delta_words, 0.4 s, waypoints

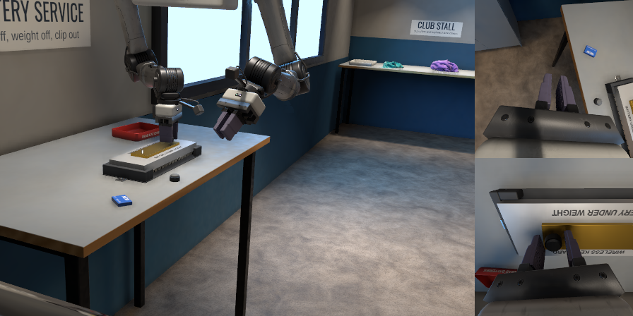R -191 373 1517, 1 100 0, -21 0 -98, 36. L -17 263 1146, -48 70 -52, -73 0 68, 12. Base. Camera 442, 1 27 96, 100 -5 0

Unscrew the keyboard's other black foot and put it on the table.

R right 1 cw 33 L right 0 B500500500
